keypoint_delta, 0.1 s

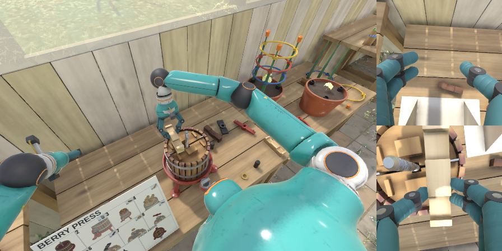R -76 587 473, 11 96 -27, -90 -2 -44, 25, tips 0 -21 144, 12 21 146, -12 21 146. L -407 494 285, -35 76 54, 84 0 55, 57, tips 0 37 145, 12 -36 146, -12 -37 147. Base. Camera 905, -1 75 66, 100 1 0

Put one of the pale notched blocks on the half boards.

R505513483491500500521500508t500524489i500479491m500480493 L501499500502499503495499498t500500500i500500500m500500500 B500500500
